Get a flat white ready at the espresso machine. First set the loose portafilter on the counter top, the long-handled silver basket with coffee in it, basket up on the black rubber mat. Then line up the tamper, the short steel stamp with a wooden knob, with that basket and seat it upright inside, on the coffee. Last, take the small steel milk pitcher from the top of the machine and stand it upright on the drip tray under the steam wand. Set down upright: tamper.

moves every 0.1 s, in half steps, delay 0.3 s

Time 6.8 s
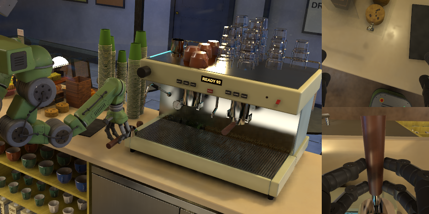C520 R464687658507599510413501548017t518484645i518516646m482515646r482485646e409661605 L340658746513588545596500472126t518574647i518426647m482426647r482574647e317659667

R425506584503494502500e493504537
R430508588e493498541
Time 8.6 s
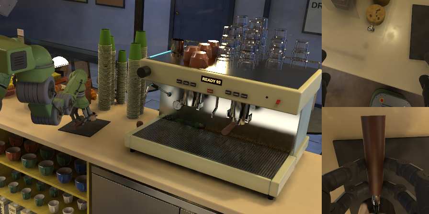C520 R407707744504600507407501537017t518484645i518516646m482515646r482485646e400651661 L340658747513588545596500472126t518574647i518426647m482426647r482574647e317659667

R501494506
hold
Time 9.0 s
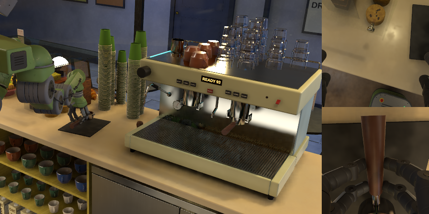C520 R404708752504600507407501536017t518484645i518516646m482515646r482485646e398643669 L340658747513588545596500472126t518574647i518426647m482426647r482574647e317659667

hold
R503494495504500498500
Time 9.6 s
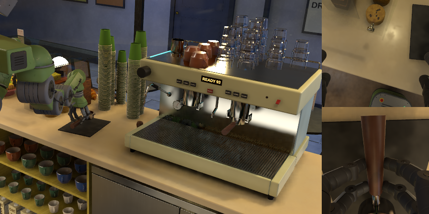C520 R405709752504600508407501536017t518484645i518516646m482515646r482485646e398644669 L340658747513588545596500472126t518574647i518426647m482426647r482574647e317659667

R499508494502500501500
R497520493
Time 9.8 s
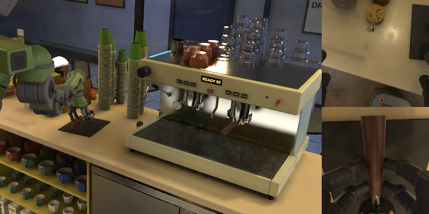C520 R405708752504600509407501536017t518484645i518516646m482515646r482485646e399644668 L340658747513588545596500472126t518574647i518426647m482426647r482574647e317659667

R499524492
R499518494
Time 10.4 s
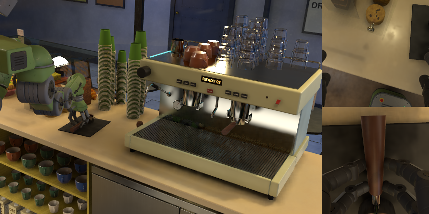C520 R404714751503600508407500536017t518484645i518516646m482515646r482485646e399646668 L340658747513588545596500472126t518574647i518426647m482426647r482574647e317659667

Rt500499500i500501500m500501500
Rt500499500i500501500m500501500r500499500
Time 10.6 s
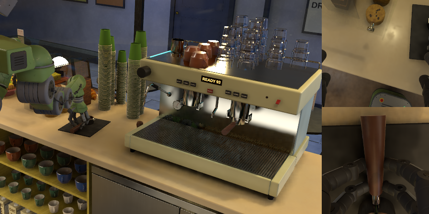C520 R404716751503600509407500536017t518483645i518516646m482515646r482485646e399646668 L340658747513588545596500472126t518574647i518426647m482426647r482574647e317659667

R501502496t500498499i500502499m500501499r500499499
Rt500497500i500503500m500503500r500497500
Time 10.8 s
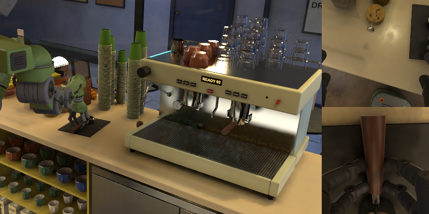C520 R404715751503600509407500536020t518482646i518518647m482517646r482483646e399646669 L340658746513588545596500472126t518574647i518426647m482426647r482574647e317659667

Rt500497500i500503500m500503500
Rt500499500i500503500m500504500r500497500
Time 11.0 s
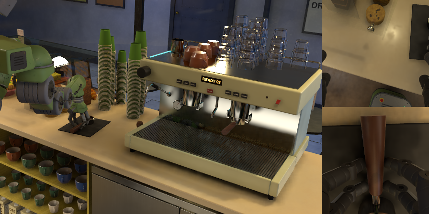C520 R404716751503600509407500536022t518481646i518519646m482518646r482482646e399646668 L340658747513588545596500472126t518574647i518426647m482426647r482574647e317659667

Rr500497500
Rt500499500i500502500m500503500r500497500
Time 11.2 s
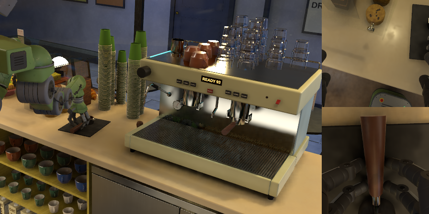C520 R404716751503600509407500536025t518479645i518520646m482519646r482481646e399647668 L340658747513588545596500472126t518574647i518426647m482426647r482574647e317659667

Rt500498501
hold
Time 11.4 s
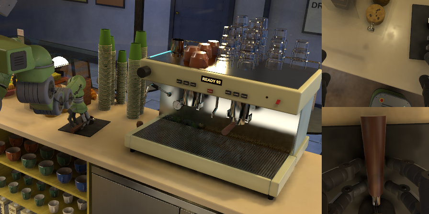C520 R404716751503600509407500536028t518478645i518522646m482521646r482479646e399647668 L340658747513588545596500472126t518574647i518426647m482426647r482574647e317659667

hold
R499482494497496498500t500494500i500507500m500507500r500493500
R500464493493490495500t500488500i500512500m500512500r500488500
R503448490490484490500i500511500m500511500r500489500
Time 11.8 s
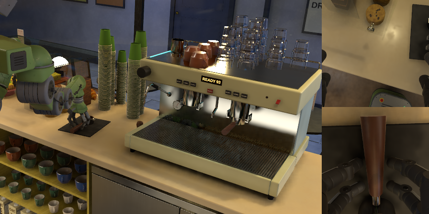C520 R404716751503600509407500536031t518476646i518523646m482523646r482477646e399647668 L340658747513588545596500472126t518574647i518426647m482426647r482574647e317659667

R507446483485480487500
R517450476480476486500
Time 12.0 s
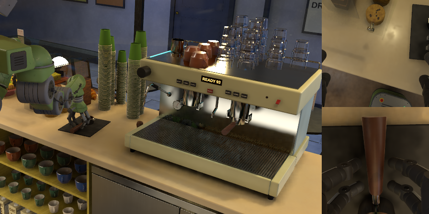C520 R404714751504600508406501534038t518473646i518527646m482527646r482473646e399646668 L340658747513588545596500472126t518574647i518426647m482426647r482574647e317659667

R529458469479472485500
R539474462479472485500e505474503
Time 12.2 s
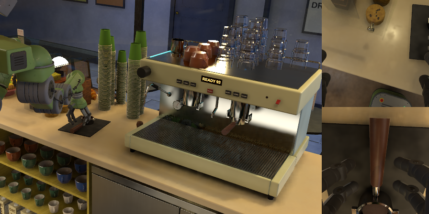C520 R404710750506600505405504529050t518466646i518533646m482533646r482467646e398643670 L340658747513588545596500472126t518574647i518426647m482426647r482574647e317659667

R546484459479472485500e506494499
R548492456479472485500e505510496
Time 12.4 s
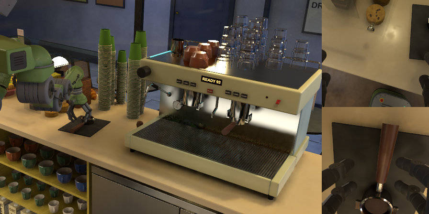C520 R407704748512599498402512518055t518465646i518535646m482535646r482465646e397637671 L340658747513588545596500472126t518574647i518426647m482426647r482574647e317659667

R550494457478472482500e503510495
R549494459478472482500
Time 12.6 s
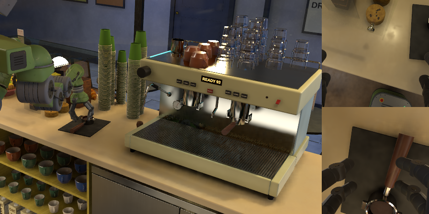C520 R411702744518598492402518507055t518465646i518535646m482535646r482465646e397635672 L340658747513588545596500472126t518574647i518426647m482426647r482574647e317659667

R548492460479472485500e504508491
R548492463479472485500
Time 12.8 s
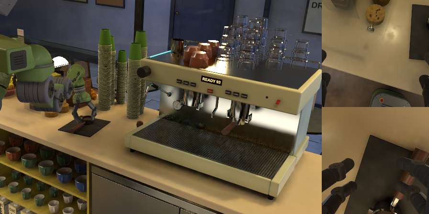C520 R417701740524596487403524495055t518465646i518535646m482535646r482465646e398636671 L340658747513588545596500472126t518574647i518426647m482426647r482574647e317658667

R550490467478472482500e503510492
R550490471478472482500e503512492
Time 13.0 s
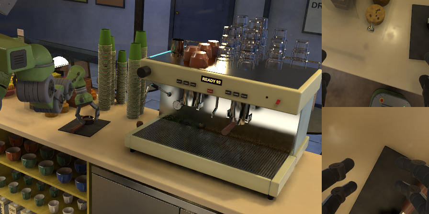C520 R422700736532593483406529483055t518465646i518535646m482535646r482465646e398637670 L340658747513588545596500472126t518574647i518426647m482426647r482574647e317658667

R548490473479472485500e503518492
R551488477480472483500e504516491
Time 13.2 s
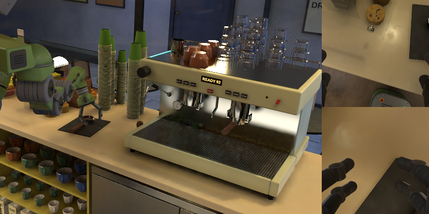C520 R427699733538590479410532471055t518465646i518535646m482535646r482465646e399638668 L340658747513588545596500472126t518574647i518426647m482426647r482574647e317658667

R549488479480472483500
R547486482480472483500
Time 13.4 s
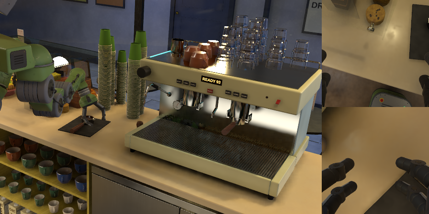C520 R433698730546586477415535460055t518465646i518535646m482535646r482465646e399640667 L340658747513588545596500472126t518574647i518426647m482426647r482574647e317658667

R548486485478472482500e503514492
R547488489478472482500e503522492
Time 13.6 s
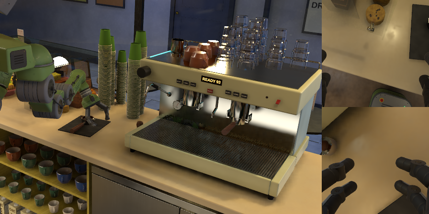C520 R438697728553581476422536449055t518465646i518535646m482535646r482465646e400641666 L340658747513588545596500472126t518574647i518426647m482426647r482574647e317658667

R546488494479472485500
R542486496479472485500
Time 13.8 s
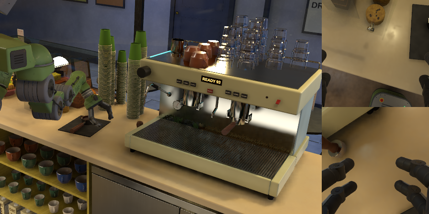C520 R442696727558578476428536441055t518465646i518535646m482535646r482465646e400642665 L340658747513588545596500472126t518574647i518426647m482426647r482574647e317658667

R541488497480472483500
R540490499480472483500
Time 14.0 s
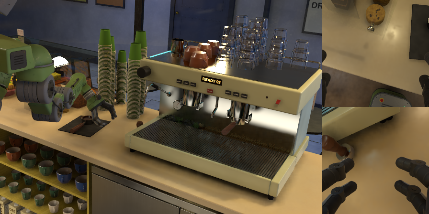C520 R448695726567571477439534429055t518465646i518535646m482535646r482465646e400645664 L340658747513588545596500472126t518574647i518426647m482426647r482574647e317658667

R538488502480472483500
R537490504480470483500
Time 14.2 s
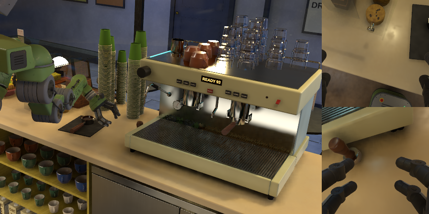C520 R453693726573565478448531420055t518465646i518535646m482535646r482465646e401646663 L340658747513588545596500472126t518574647i518426647m482426647r482574647e317658667

R535490505482470484500
R536490508482472484500
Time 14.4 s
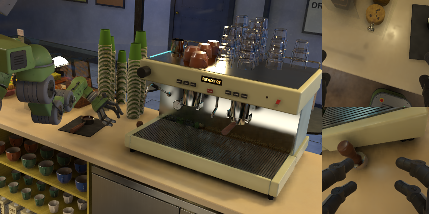C520 R456692726577561481456529415055t518465646i518535646m482535646r482465646e401647662 L340658747513588545596500472126t518574647i518426647m482426647r482574647e317658667

R535490510480472483500
R534492511480472483500
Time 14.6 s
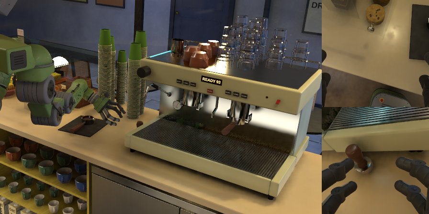C520 R460691727582555485467524409055t518465646i518535646m482535646r482465646e401649660 L340658747513588545596500472126t518574647i518426647m482426647r482574647e317658667

R531492512480472483500
R526492511483474486500
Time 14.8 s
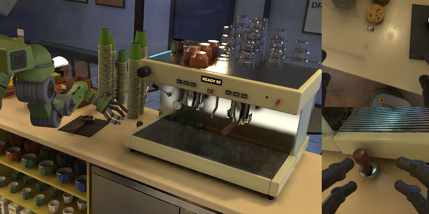C520 R465690729587548491480518404055t518465646i518535646m482535646r482465646e402651658 L340658747513588545596500472126t518574647i518426647m482426647r482574647e317658667

R523492509485478487500
R518492506490484490500
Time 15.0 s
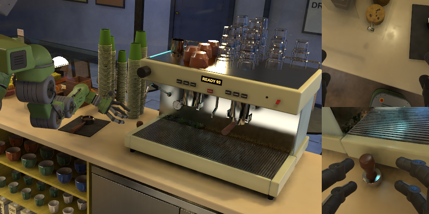C520 R468689731590543496491511401055t518465646i518535646m482535646r482465646e402653657 L340658747513588545596500472126t518574647i518426647m482426647r482574647e317658667

R513496502492488494500
R507498500
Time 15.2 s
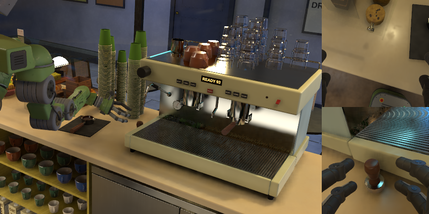C520 R471688732592539501498506400055t518465646i518535646m482535646r482465646e403655655 L340658747513588545596500472126t518574647i518426647m482426647r482574647e317658667

hold
hold
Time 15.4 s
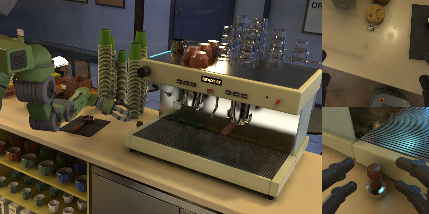C520 R473687733593535506506501400055t518465646i518535646m482535646r482465646e404656654 L340658747513588545596500472126t518574647i518426647m482426647r482574647e317658667

hold
hold
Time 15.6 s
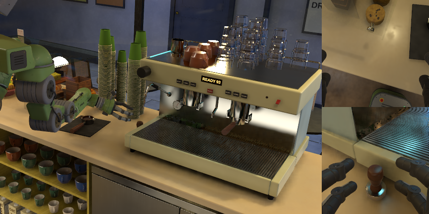C520 R474687734593535507507500400055t518465646i518535646m482535646r482465646e404656653 L340658747513588545596500472126t518574647i518426647m482426647r482574647e317658667

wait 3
R510514497t500504500i500496500m500496500r500504500
R521530498501498498500t500507499i500489499m500489499r500510499
R533544499t500501500i500499500m500499500r500501500
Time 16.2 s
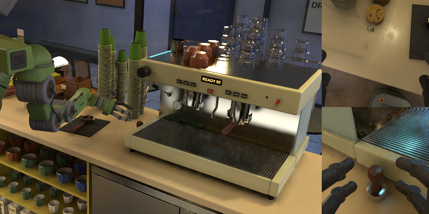C520 R473687734593535507507500400055t518465646i518535646m482535646r482465646e404656653 L340658747513588545596500472126t518574647i518426647m482426647r482574647e317658667

R539548501t500504500i500495500m500495500r500505500
R539546501t500500501i500502501m500502501r500499501
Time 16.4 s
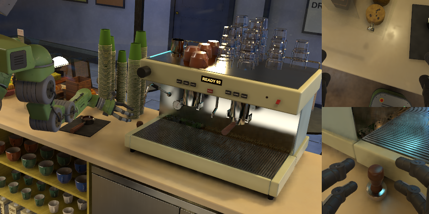C520 R474688734594535507507500400054t518465646i518535646m482535646r482465646e404657653 L340658747513588545596500472126t518574647i518426647m482426647r482574647e317658667

R533542499t500501501i500498501m500498501r500501501
R527534500t500504500i500496500m500496500r500504500
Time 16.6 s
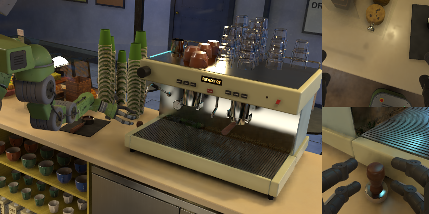C520 R477693734594534507508500400044t518469646i518529646m482529646r482470646e406658654 L340658747513588545596500472126t518574647i518426647m482426647r482574647e317658667

R521528498t500505500i500495500m500495500r500505500
R511514498t500505500i500495500m500495500r500505500
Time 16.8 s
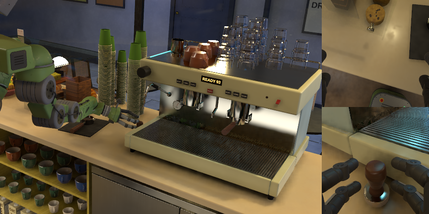C520 R482699734594534507508500400044t518470646i518530647m482530646r482470646e408658656 L340658747513588545596500472126t518574647i518426647m482426647r482574647e317658667

Rt500505500i500495500m500495500r500505500
Rt500505500i500495500m500495500r500505500
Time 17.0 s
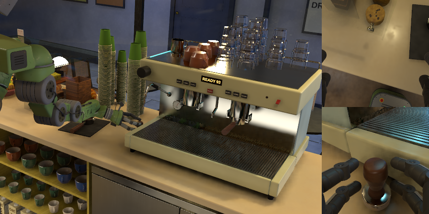C520 R485703735594534507508500400039t518472647i518527647m482527647r482472647e410657658 L340658747513588545596500472126t518574647i518426647m482426647r482574647e317658667

Rt500505500i500495500m500495500r500505500
R501498496t500500499i500500499m500499500r500505500
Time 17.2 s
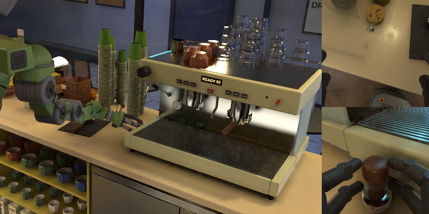C520 R486704735594534508508500400034t518475647i518525647m482525647r482475647e411657659 L340658747513588545596500472126t518574647i518426647m482426647r482574647e317658667

Rt500503499i500497499m500498499r500502499
Rt500514495i500481493m500482493r500516494
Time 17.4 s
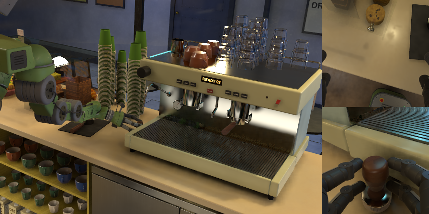C520 R486704735594534508508500400031t518477647i518523647m482523647r482478647e411657659 L340658747513588545596500472126t518574647i518426647m482426647r482574647e317658667

Rt500524490i500467485m500468485r500529486
Rt500523491i500468486m500471487
Rm500477490r500523489
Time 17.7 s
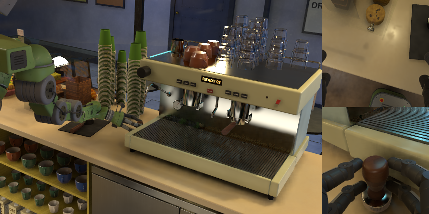C520 R486704735594534508508500400031t518476647i518524647m482523647r482479647e411657659 L340658747513588545596500472126t518574647i518426647m482426647r482574647e317658667

hold
Rt499523491i500467485m500477490r500523489
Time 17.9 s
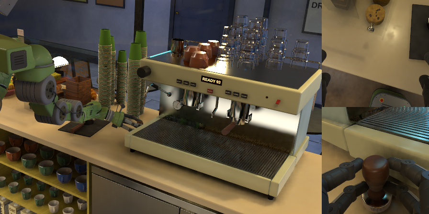C520 R486705735594534508508500400028t519478646i518522646m482518645r482483645e411657659 L340658747513588545596500472126t518574647i518426647m482426647r482574647e317658667

Rt499523490i500467484r500524488
Rt499524490i500466484m500476489r500525488
Rt500524489i500465483m500475488
Rt500525489m500474488r500526487
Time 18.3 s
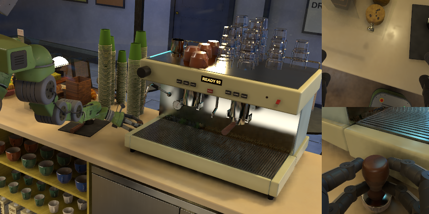C520 R486705735594534508508500400027t519479646i518522646m482516645r482484645e411657659 L340658747513588545596500472126t518574647i518426647m482426647r482574647e317658667

Ri500464482r500527487
R498494496498500499500t499526488i500463481m500473487r500527486
Ri500462481r500528486
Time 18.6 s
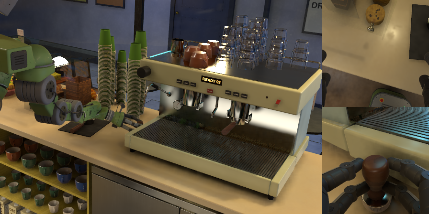C520 R486705735594534508508500400027t519479646i518522646m482516645r482484645e411657659 L340658747513588545596500472126t518574647i518426647m482426647r482574647e317658667

Rt499527487i500461479m500473486
R498496496
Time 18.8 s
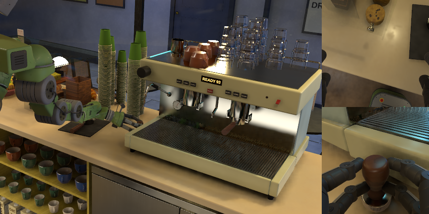C520 R486705735594534508508500400027t519479646i518522646m482516645r482485645e411657659 L340658747513588545596500472126t518574647i518426647m482426647r482574647e317658667

hold
R497486498502498501500t499528486i500460478m500472485r500528485
R491470499503494500500t499529486i500459477m500471484
R474454506501488498500m500470484r500529484
